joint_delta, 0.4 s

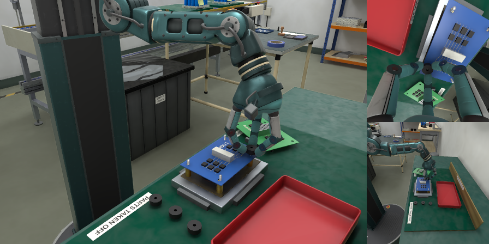R joints -30 9 84 -17 -57 -153, 456 181 86, 0 -1 -100, -99 -12 0, 22, tips 0 -20 151, 16 9 151, -17 10 152. Torso joints 835. Base. Camera 842 -242 428, -75 49 -46, 54 84 0

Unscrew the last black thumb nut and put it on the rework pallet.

R478516478401442689507t500497500i503502500m497501500 B500500500
